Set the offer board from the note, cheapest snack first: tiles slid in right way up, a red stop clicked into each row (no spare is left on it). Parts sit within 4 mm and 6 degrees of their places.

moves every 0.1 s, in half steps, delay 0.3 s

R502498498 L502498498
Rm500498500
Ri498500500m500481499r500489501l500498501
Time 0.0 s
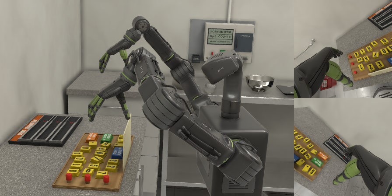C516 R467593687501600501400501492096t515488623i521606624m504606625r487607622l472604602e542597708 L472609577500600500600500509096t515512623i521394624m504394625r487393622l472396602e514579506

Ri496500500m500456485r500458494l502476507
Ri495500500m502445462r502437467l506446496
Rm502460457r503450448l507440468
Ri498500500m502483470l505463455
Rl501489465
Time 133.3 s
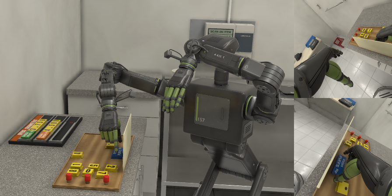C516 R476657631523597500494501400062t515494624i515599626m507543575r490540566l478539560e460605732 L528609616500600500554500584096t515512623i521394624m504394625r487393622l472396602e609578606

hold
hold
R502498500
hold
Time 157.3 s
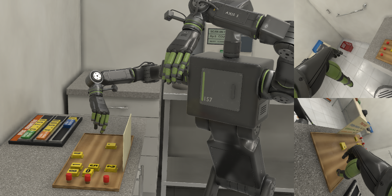C516 R453654670482597486562500421027t515518624i515576625m507544574r490540566l479539559e504605736 L524567554500600500554500584096t515512623i521394624m504394625r487393622l472396602e606538544

R534504449488438502500e441486466
R522506466492456501500e456492471
R513508481494476501500
R507506495498490498500
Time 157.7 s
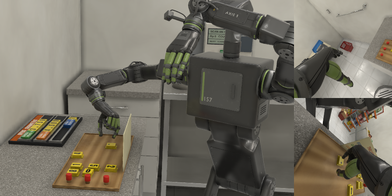C516 R464655654491594466597500476027t515518624i515576625m507544574r490540566l479539559e490603729 L524567554500600500554500584096t515512623i521394624m504394625r487393622l472396602e606538544

R504502499
R502502500
hold
hold
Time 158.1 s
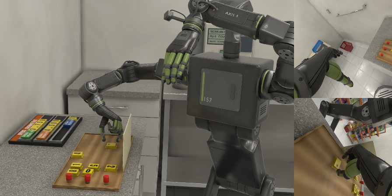C516 R467657649499592461600500497027t515518624i515576625m507544574r490540566l479539559e484601725 L524567554500600500554500584096t515512623i521394624m504394625r487393622l472396602e606538544

hold
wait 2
R505498503
hold
hold
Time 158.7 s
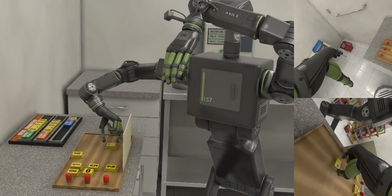C516 R467658649500592461600499498027t515518624i515576625m507544574r490540566l479539559e483601725 L524567554500600500554500584096t515512623i521394624m504394625r487393622l472396602e606538544

R502498500
hold
R502500500
R502508500
R502516502
R502516502
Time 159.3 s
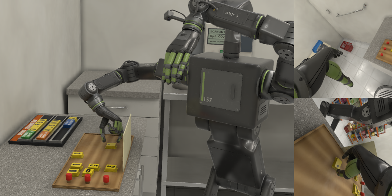C516 R467658649500592461600499498027t515518624i515576625m507544574r490540566l479539559e484601725 L524567554500600500554500584096t515512623i521394624m504394625r487393622l472396602e606538544

R504512501t500505500i500496500
R502506500
R502502500i500496500
Rt500504500i500496500
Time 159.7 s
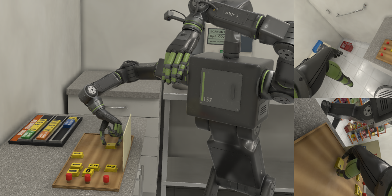C516 R467661649500592461600499498026t515518624i515576625m507544574r490540566l479539559e483601725 L524567554500600500554500584096t515512623i521394624m504394625r487393622l472396602e606538544

hold
R502494502i500498500
R502488502t500509498i501492498m500500498r500500498l500500498
R504480499t501515496i502485496m500500497r500500497
R502474502500504502500t501516496i502484496m500500497r500500497l501500497
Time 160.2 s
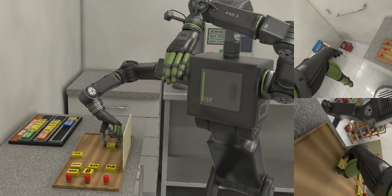C516 R467662649500592461600499498020t516523625i515571625m507544574r490540566l479539559e483601724 L524567554500600500554500584096t515512623i521394624m504394625r487393622l472396602e606538544

R496472513500512502500t501517496i502483496m500500497r500500497
R490472524500524500500t501516496m500500497r500500497l501501497
R481476542498546502500m500500497r500500497e565528535
R473484557501564504500i502484496m500500497r500500497l500500498e589534543
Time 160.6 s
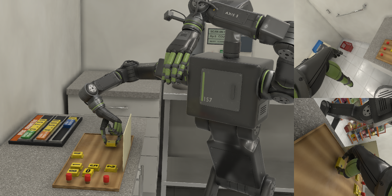C516 R467659649499592461600500497018t516524624i515570625m507544571r490540563l479539558e484601725 L524567554500600500554500584096t515512623i521394624m504394625r487393622l472396602e606538544

R467492569501576504500m500500497r500501497l500500498e596526540
R460496574503584504500e595518534
R458498576503588504500m500500497l500501498e592514527
R458498574503588504500e583506520
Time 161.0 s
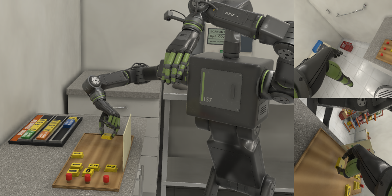C516 R462654658485592464593502464017t515524624i515570625m507544567r490540560l479540554e498606733 L524567554500600500554500584096t515512623i521394624m504394625r487393622l472396602e606538544

R458498572502586502500m500501498r499501499l500501499e569478521
R453498571504586501500e549438524
R451498571504588501500e530414521
R451496569504586501500r500501499l500501499e517412515
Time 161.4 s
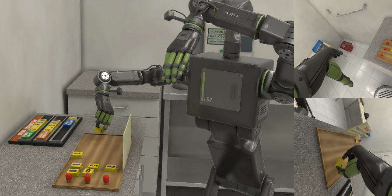C516 R453654674466592480558504419018t515524624i515570625m507544564r490541558l479540552e518609739 L524567554500600500554500584096t515512623i521394624m504394625r487393622l472396602e606538544

R454496565504580501500e495410507
R455498559504574501500e478400500
R457500556504570499500e460410491
R457500554504568499500e462452490
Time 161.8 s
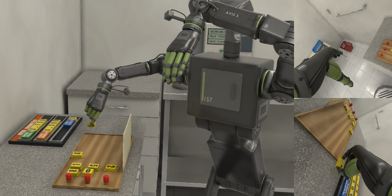C516 R441653693462592512488507401018t515524624i515570625m507545563r490542557l478541551e525593743 L524567554500600500554500584096t515512623i521394624m504394625r487393622l472396602e606538544

R455500557504570499500e466500494
R450500565504578497500e465530496
R446498574502584498500e450538490
R444500575502584498500e441530486
